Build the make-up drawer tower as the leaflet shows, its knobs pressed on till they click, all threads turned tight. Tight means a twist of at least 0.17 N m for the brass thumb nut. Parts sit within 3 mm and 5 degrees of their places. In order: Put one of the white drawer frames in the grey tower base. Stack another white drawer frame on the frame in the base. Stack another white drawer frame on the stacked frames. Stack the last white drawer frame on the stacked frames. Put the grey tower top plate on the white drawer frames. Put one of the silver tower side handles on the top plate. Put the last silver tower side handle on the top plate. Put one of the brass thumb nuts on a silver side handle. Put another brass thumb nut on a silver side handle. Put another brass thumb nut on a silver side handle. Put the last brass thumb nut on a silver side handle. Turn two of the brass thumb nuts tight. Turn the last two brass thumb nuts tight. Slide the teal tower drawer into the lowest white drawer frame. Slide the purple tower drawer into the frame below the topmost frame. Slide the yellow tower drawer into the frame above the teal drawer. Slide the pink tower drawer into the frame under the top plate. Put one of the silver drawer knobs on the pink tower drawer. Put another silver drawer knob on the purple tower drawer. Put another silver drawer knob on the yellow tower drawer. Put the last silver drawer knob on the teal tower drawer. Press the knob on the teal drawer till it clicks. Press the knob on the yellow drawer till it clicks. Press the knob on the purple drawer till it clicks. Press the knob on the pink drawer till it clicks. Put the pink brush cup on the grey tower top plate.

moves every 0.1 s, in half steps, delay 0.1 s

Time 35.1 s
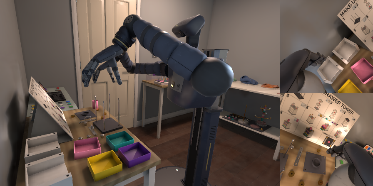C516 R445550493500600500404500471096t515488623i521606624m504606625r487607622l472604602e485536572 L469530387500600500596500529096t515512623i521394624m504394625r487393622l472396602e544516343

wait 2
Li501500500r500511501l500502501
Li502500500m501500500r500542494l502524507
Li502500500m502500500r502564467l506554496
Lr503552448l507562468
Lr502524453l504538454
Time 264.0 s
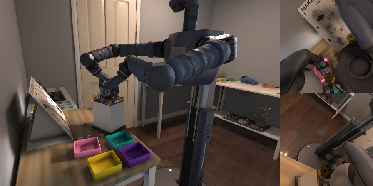C516 R454563471500600500590500544023t515527625i524564625m506565625r490540566l478539559e455502529 L465564436500600500590500544022t515471624i524435625m506434625r490460566l479461559e517521371

Ri500500499m500495500 Lt500502500i500499500m500504500
Rt500504499i499497499m500499499 Lm500504501
Rt501512497i499493498m500496498r500500498l501500498 Lt500498500i500502500m500501500
Rt502519494i498490497m500492496r500500497 Lt501490498i499507499m500503498r500500498l500500499
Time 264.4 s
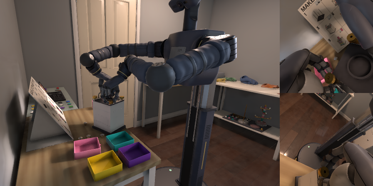C516 R454563471500600500590500544021t515527625i524562625m506563626r490540566l478539559e455502529 L465563435499600500590500544022t515474624i524435625m506438626r490460566l479461559e517521371

Rt502517495l501501497 Lt501483495i499510497m500507496r500500497l500500497
Rt501513497i499492498m500493498r500500497 Lt501485496
R501500498500504500500t501512497m500493497r500500497l501500497 L502500501500504500500t501488497i499508498m500506498r500500497
R501500498500530500500r500500497l500500498 L500500500500530500500r500500497l501499498
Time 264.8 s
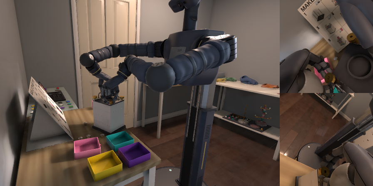C516 R453563471500600500590500544017t515530624i524561625m506563625r490540563l479540557e455502529 L465564435500600500590500544017t515470623i524437625m506439625r491460563l479461557e517521371

R500500500500560500500r500500497l500500498 L500500500501560498500l501499498
R500500500500574500500r500500497l500500498 L500500500501574498500r499500497l501499498e536476442
R501500498500576500500 L499500502500576500500t499488496i499509497l500500498
R501500498499576502500t506515496i498492497m499491497r500501498l500501498e518500561 L499500502500576500500t497486496i498510497m500505498r500499497l500500498
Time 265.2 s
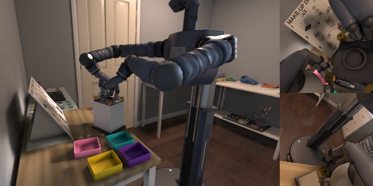C516 R453563471500600500600500510017t512530624i525560626m507563625r491540559l479540554e457503536 L465564435500600500599500510016t519470624i524437626m506440624r490460560l479460554e522518363

R500500500497572500500t506512497i498494498m499493498 L500500503502572501500t496488497i499508498m500503499
R500498500498546499500t503504499i499498499m500498499r500500501l500500501 L502498504502548501500t499496499i500503499m500499500r500500501l501500500
Rt501499500i499500500m501503500 Lt501501500i501500500m500497501l500500501
R500500503t502497500i500501500m501504500 Lt500503500i500499500m500495501
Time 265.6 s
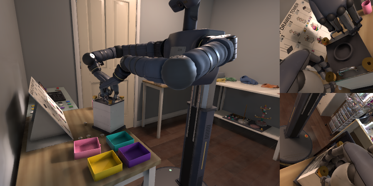C516 R454563471500600500593500464016t509531623i525561626m506561625r491541558l479540552e460504546 L465564435500600500593500464016t520470624i524435626m506443624r490459558l479460553e528515356

Rt502496500i500502499m500505500 Lt500504500i499498500m500494501l500500501
Rt502495500i500503499m500505500 Lt500504500i499496500m500495500
Rt503496501i500508500r500500502l500500502 Lm500496500
Rt503498501i499506501l500499504 Lt500501500
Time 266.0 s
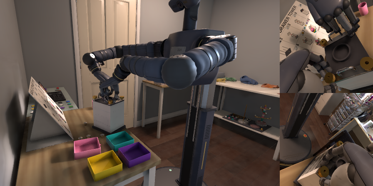C516 R454563471500600500593499463024t511526623i525564625m507567625r491540559l479540554e461504547 L465563436500600500593500462024t520474624i524433626m506437625r490460559l478460554e528515356

Ri499503500 Lt499499500i500498499m500497500r500500501l501500501
Rt502500500m500501501r499500502l500500504 Lt498500500i500499499m501497500r500500502l500500502
R500500500500496500500l500500502 L500500500500494500500t497500500i500500499m501497500r500500504l500500503
R500500500500470500500t501500500r500500502e490496474 L500500500500470500500t497501500i500501500
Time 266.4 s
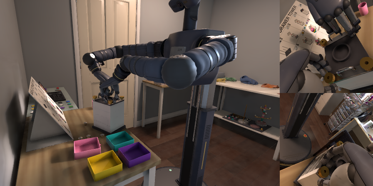C516 R454563471500600500593500463030t514524624i524569625m507569625r491540562l478539558e461504547 L465563436500600500593500463028t519475624i523430625m506433625r490460561l479460555e528515356

R500500500500440500500r500500502l501500501 L500500500500442500500r500499503
R500500500502426501500r500500502 L500500500500426500500t498501500r500500502l500500502
R500500500502424501500r500500502e484492443 L501500498500424500500r500500502
R500498500500424500500r500500502 L502500501500424500500m500499501e462516554
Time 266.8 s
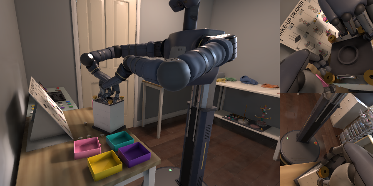C516 R454564471500600500600500498030t515524624i524569625m507570626r490540564l479539559e458504539 L465564435500600500600500497029t516475624i523431625m507431625r490459564l478460558e524518361

R500498500500430500500 L502500501500428500500l500501501
R500500500500456500500 L502498501497454500500
L500498500497482500500
L500500500l501500500
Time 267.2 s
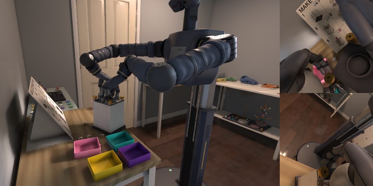C516 R454563471500600500590500543030t515524624i524569625m507570626r490540566l479539560e456502529 L465563436500600500590500543030t515476624i523431625m507430626r490459566l478461559e518521371

Ll501500500
R501500498500500500500
hold
Rt500503500i500499500m500498499 Lt500499500i500501500m500502499
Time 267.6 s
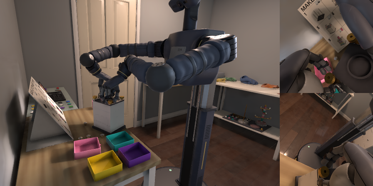C516 R453564471500600500590500544030t515524624i524569625m507570626r490540566l479539560e456502529 L465564436500600500590500544030t515476624i523431625m507430626r490459566l479461559e517521371

Rt501508498i499497499m499495498r500501498l500500499 Lt500492499i500504499m499505498r500500499l500500499
Rt500503499i500499500m500498499r500501500l500500499 Lt500498500i500501500m500502499r500500501l500501500
Rt501507498i499496499m500496499r500500498l500500498 Lt501491498i500505499m500505499r500500498l500500499
Rt501513497i499494499m500494499r500500497l500500497 Lt500503501i500503501m500503501r500500501l500500501
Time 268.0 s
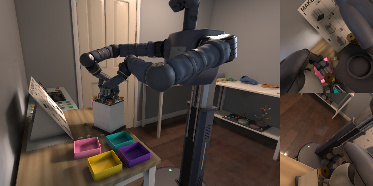C516 R453564471500600500590500544024t515528623i524567625m506566624r490541565l479539559e455502529 L465564436500600500590500544024t515472624i524433625m506434624r490460566l479461559e517521371

Rt502523492i499489497m499490496
Rt502525491i499490497m499489496r500500497l501501497 Li500498500m500503501
Rt502526490i499489497m499488495r500500497 Lm500504500
Rt502525491l501501498 Lm500505500
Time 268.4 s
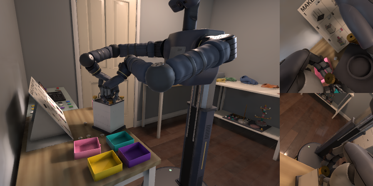C516 R453564471500600500590500544017t516531623i523563624m506564624r490540562l479540555e455502529 L465564436500600500590500544023t515474624i524435625m506437625r490460566l479461560e517521371

Rr500500497l500500498 Lt500495499i500502500m500502499
Rl500500498 Lt501483496i499508499m500506497r500500498l500500498
Rt502525490r500501497l500500498 Lt502473491i498513496m499511494r500500497l501500497
Lt502480493i499509497m499510495
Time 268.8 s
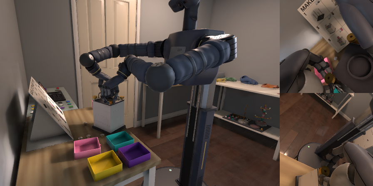C516 R453564471500600500590500544016t516532623i524562624m505563624r490540558l479540553e455502529 L465564435500600500590500544018t515471624i523436625m506439625r490460565l479461559e517521371

Lt502481494i499509497r500500497l501499497
Rr499501499l500501499 Li499510497m500509496r500500497
Ll500500498
Lm500509497r500500497l500500498
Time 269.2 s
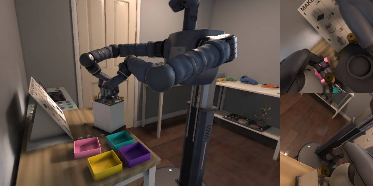C516 R453564471500600500590500544016t516532623i524562624m505563624r490542556l478541551e456502529 L465564435500600500590500544016t515470624i524437625m506440624r490460561l479460555e517521371

Rr500502499
Lr500500497l500499498
R503498500500510500500 L500498500500512500500
R503498500500530500500 L500500500500530500500
R503498500500534500500 L500500500500534500500t502479493r499499498l500499498
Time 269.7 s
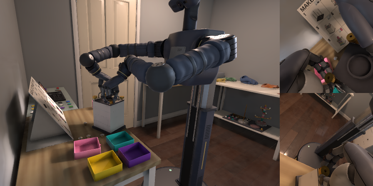C516 R453564471500600500591500542016t516532623i524563624m505563624r490543556l478541551e456502529 L465564435500600500591500541016t515470624i524437625m506441625r491460558l479459553e518521370

R504498501500520500500
hold
R503500500 Lt499477492i498512497m500509496r500498499
Lt500474490i498513496m500511495
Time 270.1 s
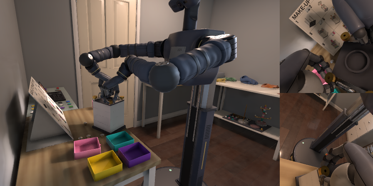C516 R453564471500600500596500527016t514532623i524562624m505563624r490543556l478541551e456503532 L465564435500600500596500527016t517470624i524437625m505441625r490459556l478458551e520520367

R503498500500512500500 L502498501500512500500t500473489i498514495e503490490
R503498500500530500500t504525490i498489496l500501500 L499500502500532500500
R503498500500534500500e506496525 L499498502502534501500t499473490
R503498500498520499500 L500498500502518501500
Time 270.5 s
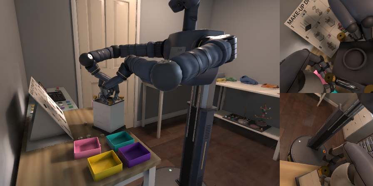C516 R453564471500600500599500514016t512532623i524562624m505563624r490543556l478542551e457503534 L465564435500600499599500514015t519470624i523437625m505442624r490457556l478458551e521519365

Rt508525490 L502500501500506500500t496473489
hold
hold
R502498497500512500500 L500500503500512500500
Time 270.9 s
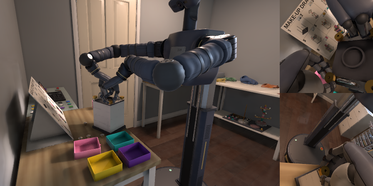C516 R453564471500600500600500509015t512532623i524562624m505564624r490544556l478542551e457503536 L465564435500600500600500509015t519469624i523437625m505442625r490457556l478458551e522518363

R502498497500522500500 L500500503500520500500
R501498498500518500500t509525490 L502498501502516501500t494473489m500510495
hold
L500500503501502498500
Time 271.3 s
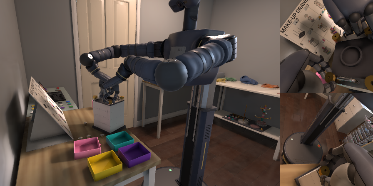C516 R454564471501600500600499499015t512533623i524562624m505564624r490544556l478542551e458503538 L465564435499600500600501500015t519469624i523436625m505442625r490457556l478458551e524518361

R500498497499502502500 Lt493474489i498515495
Rt511525490i497488496m500487495
L503500502500502500500
R500498497500510500500 L503500502500508500500t492474489
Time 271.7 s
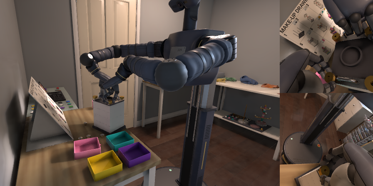C516 R454564471500600500600500499015t512533623i524562624m506564624r490544556l478542551e458503538 L465564435500600500600500500015t518469624i523436625m505441625r490457556l478458551e524518361

R500498497500516500500 L503498502500516500500
R500498497499512502500 L502498504t500477491
R500498497499506502500 Lt508481494i498519494m500510496
Lt513483494i498514495m500509496
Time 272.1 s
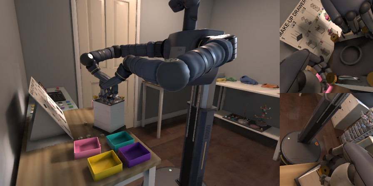C516 R454564471500600500600500493016t513533623i524562625m506564624r490544556l478542551e458503540 L465564435500600499600500493000t503457619i523439625m506446623r490457556l478458551e525517360

Rt511525490 Li498515495m500510496
hold
L505500509t511490497i498509497m499504497r500501502l500501501
Rt511524490i496486495 L507500508t506510504i500497500m500492501r500502507l501501503
Lt504521506i501488502m500487501r500502506l501502507
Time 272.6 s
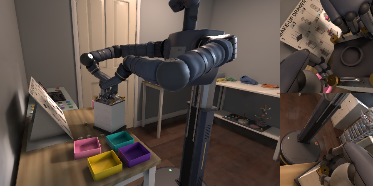C516 R454563471501600500600499492016t513533623i525563625m506564625r490544556l478542551e458503540 L465564435500600500600500493000t507452618i524444624m507446624r490458556l478459551e525517360

Lt504524506i501487501m500487501l500501505
Lt506526505i500491501r500500502
Ri498490496m500486494 Lt510524504r500500502l500500502
Rt494518493i500492498m500486495 L506506505501500498500t513521503r500500502l501501502
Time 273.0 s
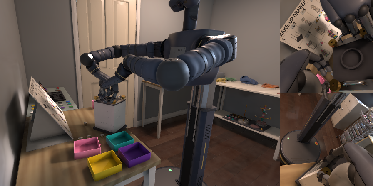C516 R454564471501600500600499492005t525540621i521557623m506563624r490544556l478542551e458503540 L465563435499600500600500492020t506467622i524431625m507432625r490460562l478460557e525517360

Rt493509497 Lt512516502m500499500r500500502l500500502
Ri501493498m500492497 Lt510511501r500500502l500500501
Rt495509496i499489496m500493497 L502500501500494500500t506503500
Rt496510496 L502500501500470500500t505500500
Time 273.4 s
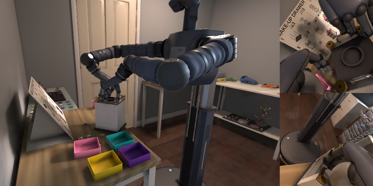C516 R454563471500600500600500492000t523551617i522558624m506554622r490544556l478542551e458503540 L465563435500600500600500492040t517486625i524430625m507431625r490460565l478461559e525517360

R499500502i498487495m499492497 L502500504500444500500t504498500e470510540
R498500503 L501500506500428500500t503496500
Rt496510495i499486495 L501500506500430500500t503493500
Ri499485495m500496499 L499500504500454500500t504490500
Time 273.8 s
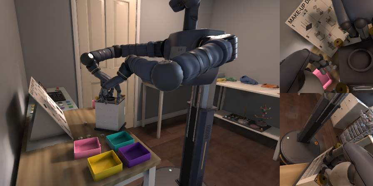C516 R454563471500600500600500492000t522552618i522559625m506548620r490544556l478542551e458503540 L466563435500600500597500525041t516487625i524430625m507431625r490460566l478461559e520519366

Rt496510495 Lt505491500
Rt497511495 Lt505491500
Ri498484494m499496498 L499502502t503494500
R500500500t496508497i498486495m499498499r500501499l500500499 L500500500500500500500t499497500
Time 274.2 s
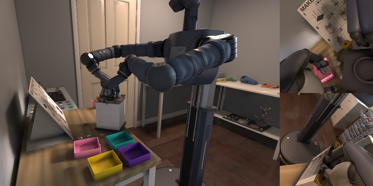C516 R454563471500600500600500492000t522552618i523559625m506548621r490544556l478542551e458503540 L466563435500600500590500543031t519476625i524430625m507431625r490460566l478461559e518521371

Rt495500500i499491497m500501501r500501498l500501498 Lt496501500
Rt494492502i499496499m501505503
Rt493489503i499498500m501506504r499500500l501500500
Rr500499503l501498502
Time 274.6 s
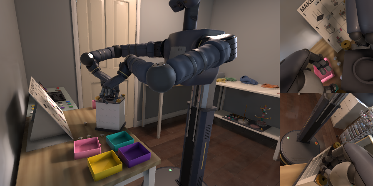C516 R454563471500600500600500492000t520549620i524558626m506549622r490544554l478543549e458503540 L466563436500600500590500543029t516475625i524430625m507431625r490460566l478461559e518521371

Rt496493502i499497499m500502501r500498504l501498504
R496498499t497505498i499491497m499495497r500498504 L498496499
R496492499t499515492i498487494m499490494r500499502 L498490499
R497482498i498487495m499490495r500501499l500500499 L498478499
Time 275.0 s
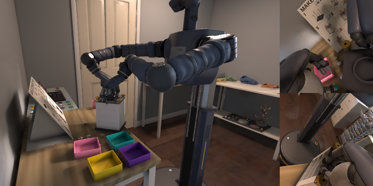C516 R454563471500600500600500492000t519548619i523557625m506552624r490542558l478541553e458503540 L466563436500600500590500543030t516475625i524430625m507431625r490460566l478461559e518521371

R501470498t499508496i498492497m500496498r500500498 L500464500
R500466500500496500500t499502499i499496499m500501500r500500499l500500499 L508462506500506500500
R496466499500492500500t498488502i500505500m500511502r500498503l500500502 L516470512500516500500
R488476498500486500500t497476504i501513501m500517503r500498508l501498506 L521482519500526500500
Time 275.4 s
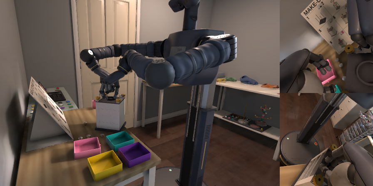C516 R454558471500600500600500493000t517549619i524556625m506548622r490542557l478541552e458501540 L466557436500600500591500542030t516475625i524430625m507431625r490460566l478461559e517519370

R483490496500480500500t497474505i501515502l501499504 L527494521500532500500
R483500496500480500500i500511501m500512502 L528502522500534500500
R488502498500484500500t500493501r500500502l500500502 L527502521500530500500e507494488
R494502501500490500500 L519502518500522500500
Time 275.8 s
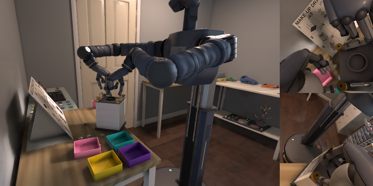C516 R450555470500600500600500505028t514525623i525570627m506566625r490540565l479540557e457500536 L471555440500600500598500521030t516475625i524430625m507431625r490460566l478461559e518518368

Ri500500499r500500501 L511500512500514500500
Rl500500502 L508500506500508500500
Rt500501501i500499500
Ri500499500
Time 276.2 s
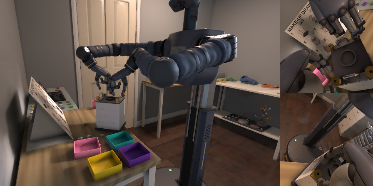C516 R450555471500600499600500509032t515523623i524570626m506569625r490540566l478539559e457500535 L474555443500600500600500509030t516475625i524430625m507431625r490460566l478461559e519517367

hold
hold
R500506500 L500508500
R501516498 L500518500
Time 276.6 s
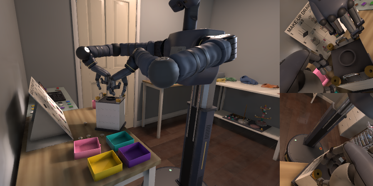C516 R450555470500600500600500509030t515524624i524569626m506569625r490540566l478539560e457500535 L474555443500600500600500509030t516475625i524430625m507431625r490460566l478461559e519517367

R501528498 L500528500
R501536498e500508497 L500534500
R500532500 L501532498
R500520500 L501522498
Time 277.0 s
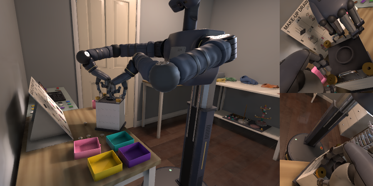C516 R450562470500600500600500509030t515524624i524569626m506569625r490540566l478539560e457502534 L474561443500600500600500509030t516475625i524430625m507431625r490460566l478461559e520520367

R500510500 L500512500
hold
hold
Rt500502500i500498500m500498500 Lt499497500i500502500m500501500
Rt500505500i500494500m500495500 Lt499494500i500505500m500505500
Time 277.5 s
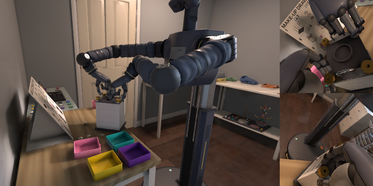C516 R450563470500600500600500509030t515524624i524569626m506569625r490540566l478539560e457503534 L474564443500600500600500509030t516475625i524430625m507431625r490460566l478461559e521522367

Rt500505500 Li500505500
Rt500502500i500498500m500499500 Li500505500m500505500
Rt500505499i499497499m500498499r500500499l501500499 Lt500496499i499501500m499500500
Rt501509497i499496498m500496498r500500497l501500497 Lt500498499m499500500
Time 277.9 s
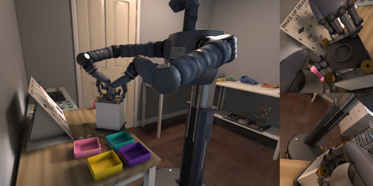C516 R450563470500600500600500509022t515528625i524564626m506565625r490540566l478539560e457503534 L474564443500600500600500509021t515471625i524436626m507436625r490460566l478461559e521522367

Rt501513496i499494498m500494498 Lt500498499i500501500m500501500
R501500498r500500497 Lm500501500
Rt501511497r500500497l500500498 Lt501494498i500503499
Rt501508498i499496499m500497499l500500498 Lt501491498i499503499m500502499r500500497l501500498
Rt500507498m500498499r500500497l501500498 Lt501494499i500502499m500501499
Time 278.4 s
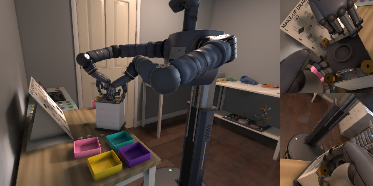C516 R450564470500600500600500509018t515530624i524563625m506563624r490540562l479539557e457503534 L474564443500600500600500509020t515471624i524436626m506436625r490460566l478461559e521522367

Rr500500497l501501498 Lt500494499r500500497l501500497
Rl500501498 Lt500493498i500503499r500500497
Ri500497499r500501497l500500498 Lt501491498m500502500l500500498
Rl500500498 Li499504499r500500497l500500498
Lt501489497i499505499m500503499r500500497l500499498
